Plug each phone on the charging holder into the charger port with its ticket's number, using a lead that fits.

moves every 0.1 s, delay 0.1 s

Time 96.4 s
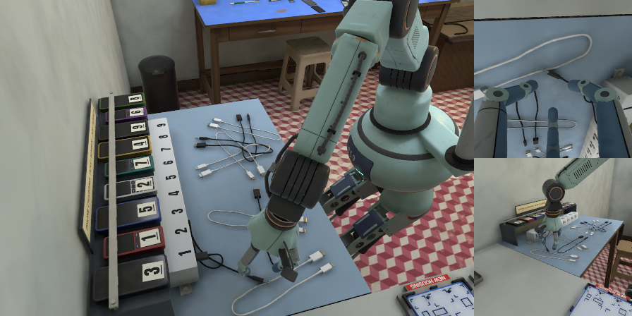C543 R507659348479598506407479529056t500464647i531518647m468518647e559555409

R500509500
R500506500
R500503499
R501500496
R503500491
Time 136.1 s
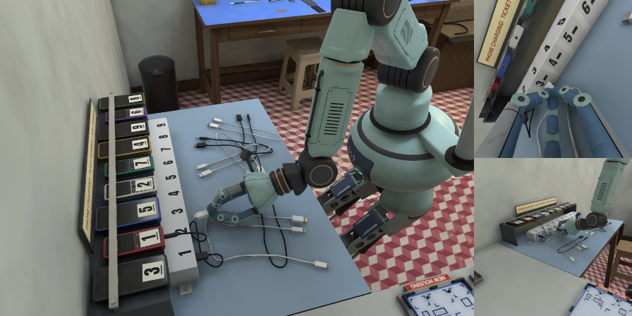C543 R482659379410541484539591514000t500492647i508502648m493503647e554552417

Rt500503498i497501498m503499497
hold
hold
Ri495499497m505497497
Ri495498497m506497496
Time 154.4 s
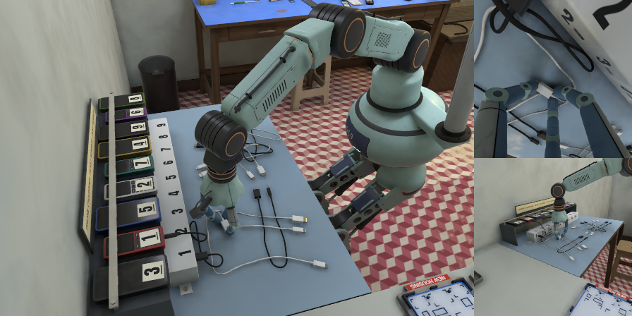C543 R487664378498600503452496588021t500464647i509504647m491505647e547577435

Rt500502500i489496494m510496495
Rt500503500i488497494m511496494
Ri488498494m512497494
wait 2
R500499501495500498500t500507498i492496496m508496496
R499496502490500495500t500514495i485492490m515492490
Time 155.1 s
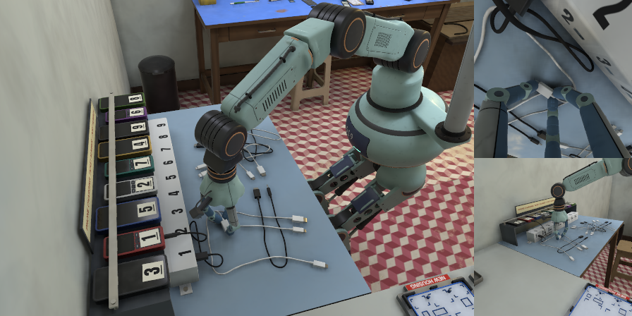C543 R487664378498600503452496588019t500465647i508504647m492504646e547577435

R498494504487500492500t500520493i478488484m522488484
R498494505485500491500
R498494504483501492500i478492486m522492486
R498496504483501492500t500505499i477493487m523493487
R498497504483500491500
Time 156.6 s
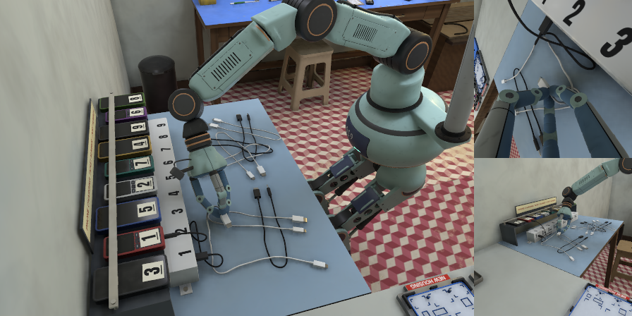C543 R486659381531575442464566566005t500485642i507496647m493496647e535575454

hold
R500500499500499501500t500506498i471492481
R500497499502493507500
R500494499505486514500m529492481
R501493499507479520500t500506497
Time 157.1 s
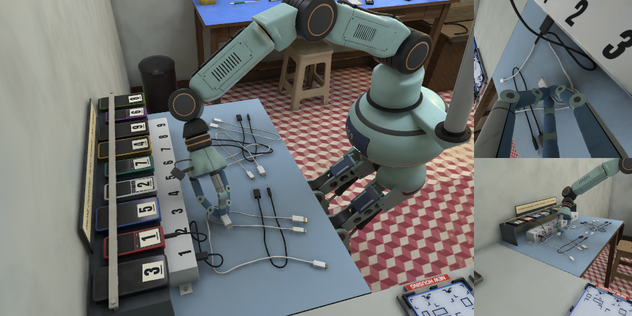C543 R486659381531577444459564565004t500486642i507496648m493496647e535574454

R501494498508475523500
R500494498509473523500t500507497
R500495498510473522500
R501496499511472521500i471491480
R501496499511472520500
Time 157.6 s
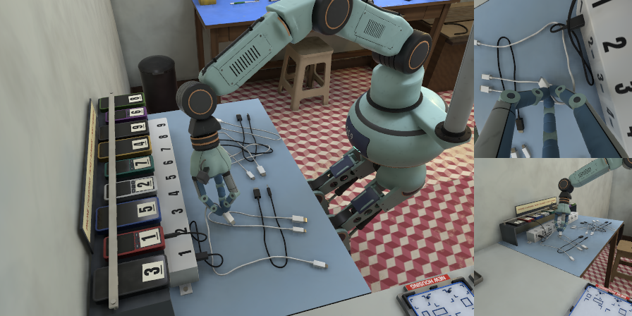C543 R485656380516593467414530542004t500486642i507496648m493496648e542568448

R501497499511471519500
R501498498512471518500
R501499498513470517500
R501499498513470516500
R502499499514470514500
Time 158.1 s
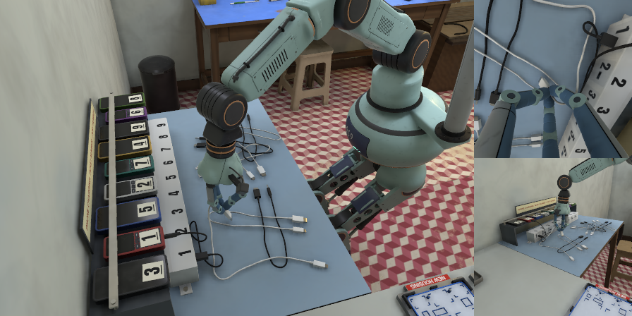C543 R485655380493599490401492491004t500486642i507496648m493496648e549564443

R501499500515470514500
R501500500515470513500
R501501499515470512500
R501501499516469511500
R501501499517470510500
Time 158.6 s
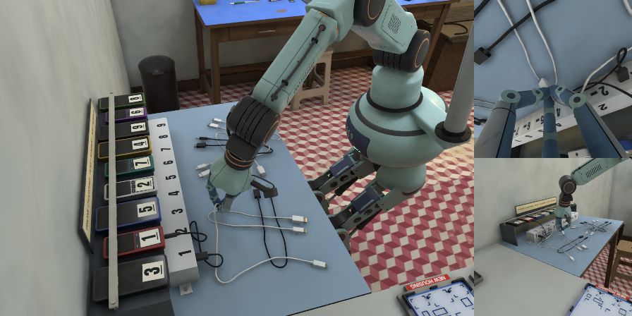C543 R485655381468595506426479436004t500486642i507496648m493496648e555561438

R501501500518470510500
R501502500518470509500
R501502500518469508500
R500502500518470508500
R501502501519471508500
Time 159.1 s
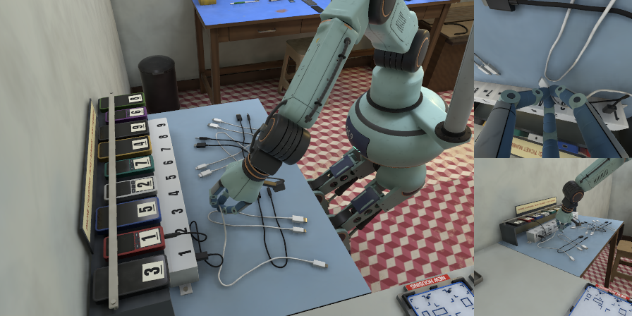C543 R484655380447584510477497403004t500486642i507496648m493496648e560559436

R501502500520471507500
R500502501520471507500
R500503501520471507500
R500503501521471506500
R500503500521471506500
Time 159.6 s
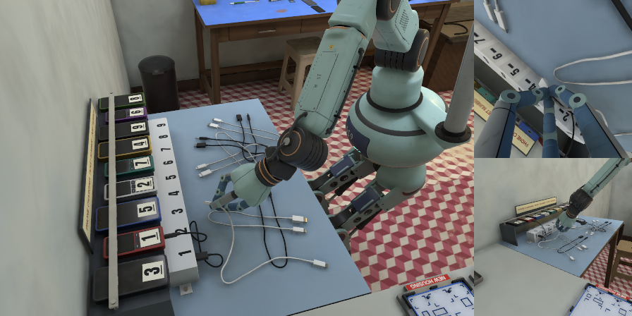C543 R484656381431572505528534410004t500486642i507496648m493496648e562557436

R499503501520471506500
R499504501521471506500
R499504501521472506500
R499505501521472507500
R498505501521472507500
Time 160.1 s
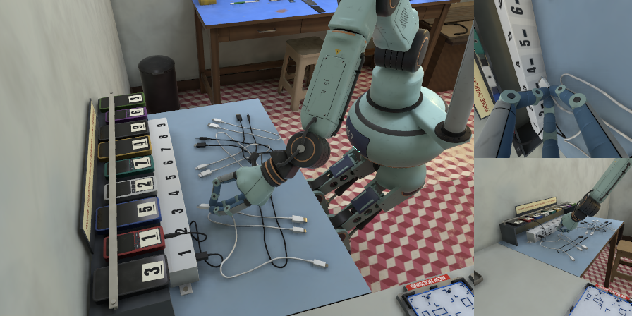C543 R483657380423563492560567456004t500486642i507496648m493496648e562555437

R498506501521472506500
R498506501519475506500
R498505501515480505500
R499503500508489503500
R500501500503496501500
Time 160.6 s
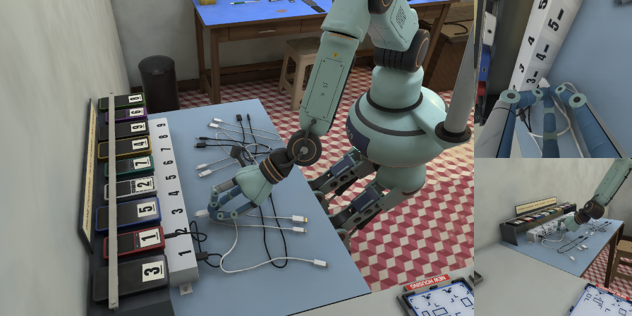C543 R482660380423559478558580513004t500486643i507496648m493496648e559555440

hold
R500500500
hold
hold
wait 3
R497500500500500502500
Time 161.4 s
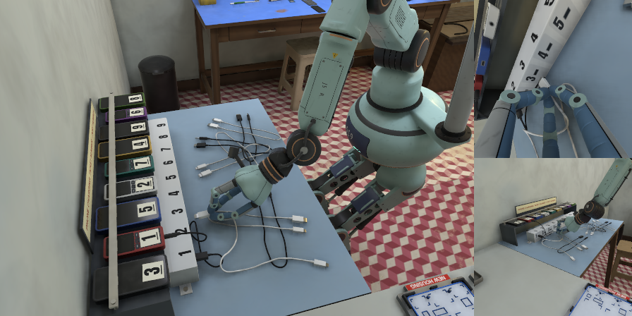C543 R482661380423559477557581517004t500486643i507496648m493496648e559555440

R494500500499501504500
R492501500499501505500
R493501499500500505500
R495500499500500503500
R497500500
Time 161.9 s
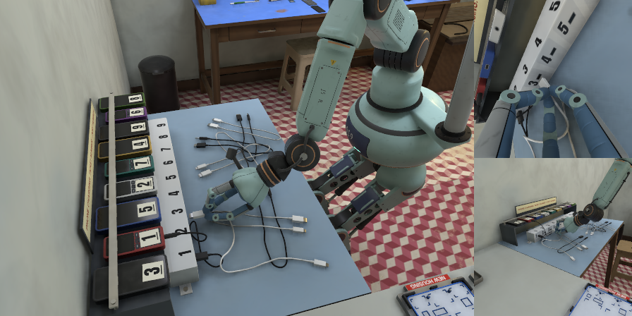C543 R479661380419554477551584516004t500486643i507496648m493496648e558558439

R497500500
R497500499
R497500499
R497500500
R497500500
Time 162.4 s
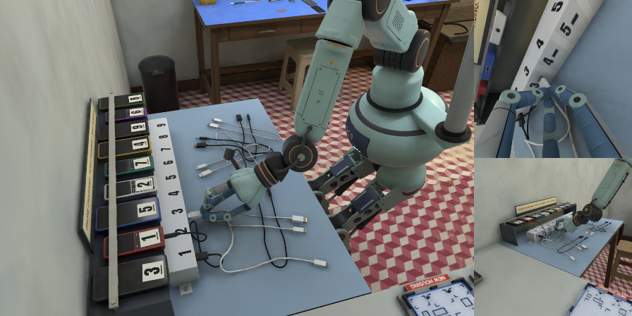C543 R478660379419553477551585516004t500486642i507496648m493496648e558558438

R497500499
hold
hold
Rt500505502i488501494m512501494
Ri501505501m499505501
Ri500504500m500504500
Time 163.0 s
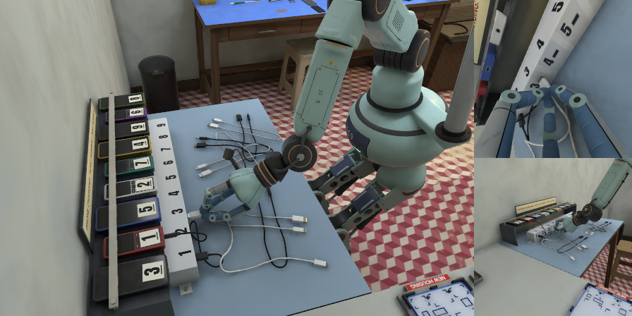C543 R477660379419553477551585516003t500487643i507497648m493497648e557558438

Rt500501501i498499499m502499499
Rt500500501i496496497m504496497
Rt500501501i496496497m504497497
Rt500502501i496498498m504499498
hold
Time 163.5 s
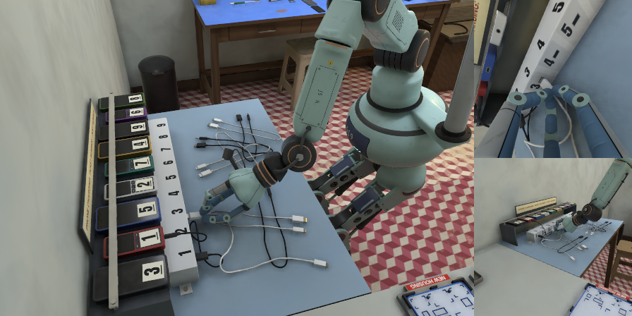C543 R477660379419553477551585516002t500492645i509501649m491500649e557559438

hold
hold
R498500499
R496500499
R495500499
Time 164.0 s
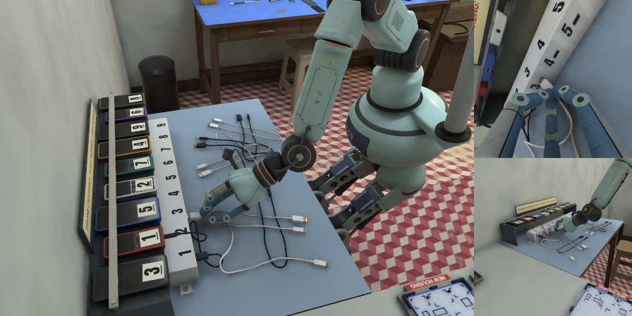C543 R477660379419553477551585516000t500494645i509502649m491501649e557559438

R495499499
R495499499i498499499m502500499
R494498499i499500499m501500499
Ri500500499m501500499
R495499499i500499499m500500499
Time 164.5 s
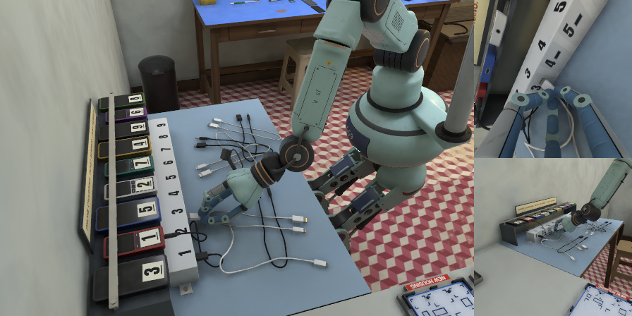C543 R476660379419554477551584516002t500494645i509505650m491505649e557559439

Ri501499500
Ri501500500m499500500
R497499499
R498498499
R499497499
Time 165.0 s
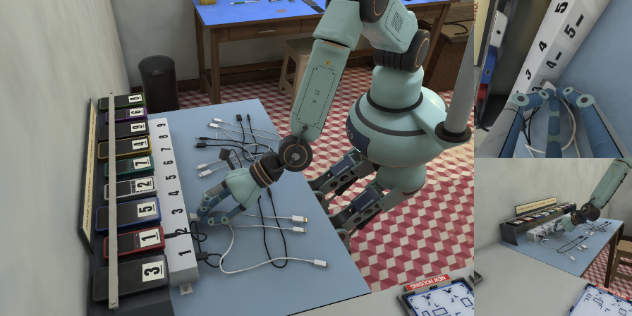C543 R475660379419554477551584516005t500494645i509509649m490509649e557559439

R499496500
R499496500
R499497500i501500500m499500500
R499497499i501501500m499501500
Ri501502500m499502500
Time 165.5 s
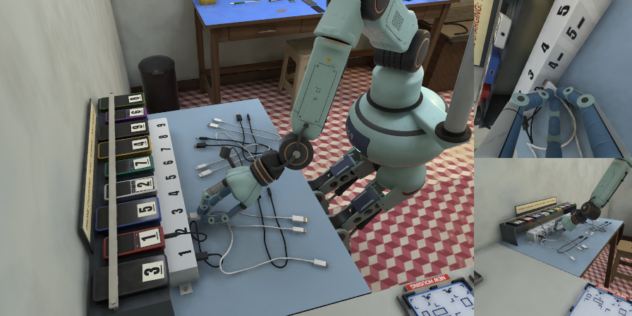C543 R475659379419554477551584516006t500494645i509510649m490509649e557558439

R499499500i501502500m500502500
hold
Ri500501500m499502500
Rt500493501i500501500m499502500
Ri500502500m499502500
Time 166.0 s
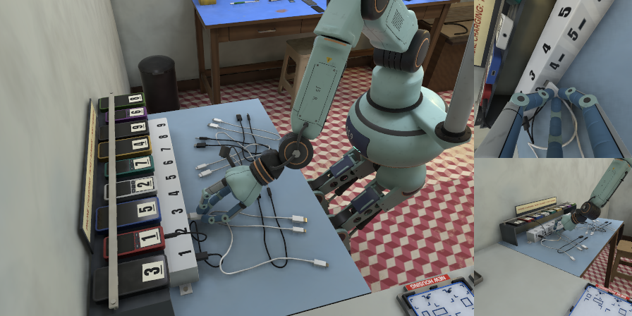C543 R475658379419553477551585516010t500494645i510513649m490512649e557558439

Rt500494501i501502500m500502500
Ri501502500m500503500
Ri501502500
Ri500502500m499502500
hold
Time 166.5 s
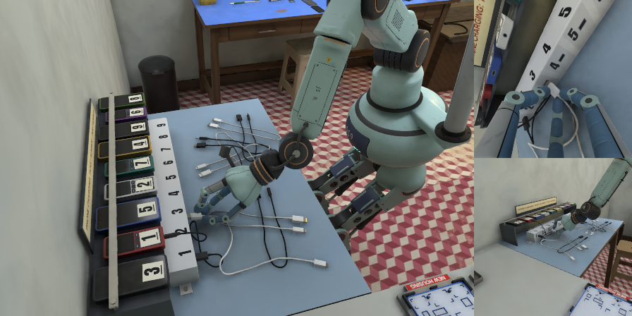C543 R475658379419553477551585516018t500486646i510516649m490516649e557558439

hold
hold
hold
Ri496488497m503488498
Ri494486495m505487496
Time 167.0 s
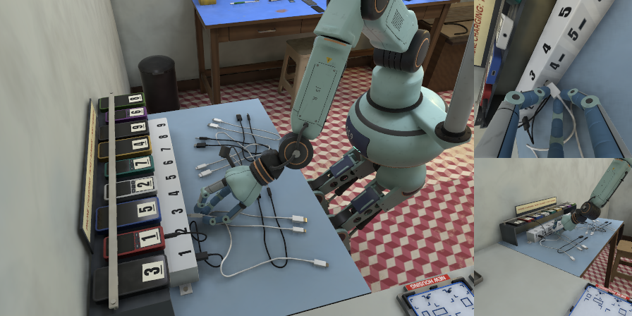C543 R475658379419553477551585516020t500486646i510517649m489517649e557558439

Ri494487495m506488496
Ri494487494m507489494
Rt500501500i494487494m507490494
Rt500503500i494487494m508491494
Rt500506498i494488494m509493494
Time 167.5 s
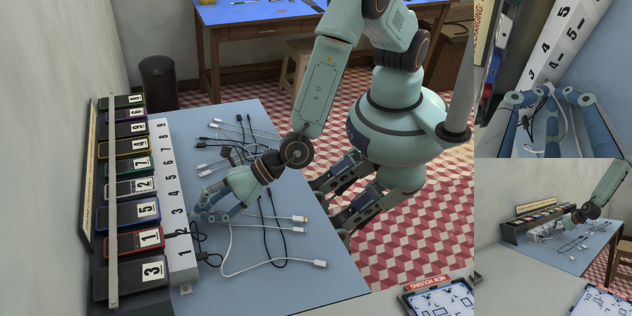C543 R476658379419554477551584516008t500484647i508505646m491503646e557558439

Rt500510497m510496495
Rt500512495i493490494m511498495
hold
hold
hold
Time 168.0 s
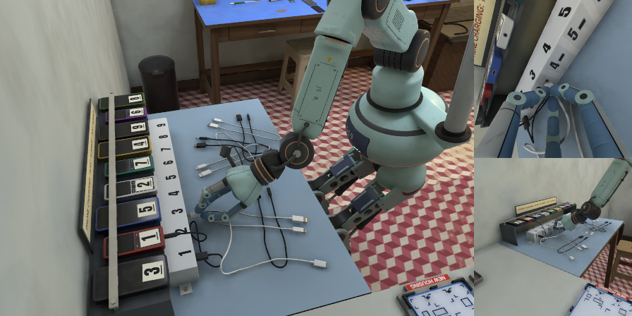C543 R475658379419553477551585516004t500488647i510496644m494505645e557558439

hold
hold
hold
hold
hold
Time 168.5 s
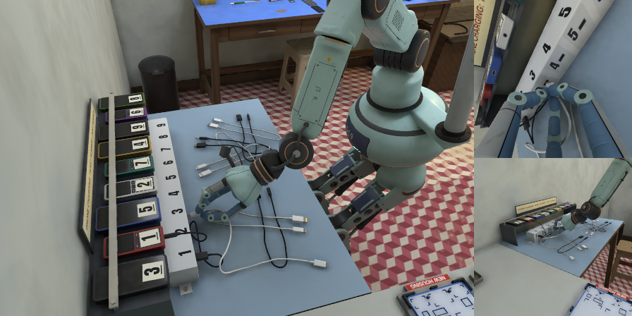C543 R475658379419553477551585516003t500490646i510494644m495506645e557558439

hold
hold
hold
R501500500
R503500501
